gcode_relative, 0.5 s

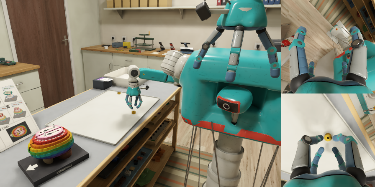R -118 -544 56, -1 0 -100, 100 6 -1, 37, tips 0 -25 123, 25 0 123, 0 25 123, -25 0 123. L 418 -18 457, 0 0 -100, 0 -100 0, 126, tips 0 73 123, 73 0 123, 0 -73 123, -73 0 123. Base. Camera 865 -6 550, -84 -42 -35, -45 89 1

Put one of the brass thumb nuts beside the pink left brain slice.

T1 G91 G1 X0.4 Y-1.6 Z-36.8 A0.4 B0.2 C0.0 S36.9
